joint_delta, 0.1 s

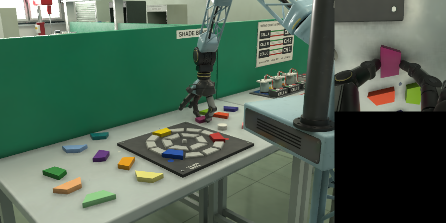R joints -13 47 -10 101 15 32 -21, 740 67 13, 3 1 -100, 97 26 3, 37, tips 0 -31 177, 30 125 157, 0 29 179, -30 125 157. Torso joints 581. Base. Camera -628 779 496, 89 -35 -29, -37 -93 -3

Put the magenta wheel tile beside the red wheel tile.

R499493499502499503501486t500505499i500501500m500487497r500501500 B500500500
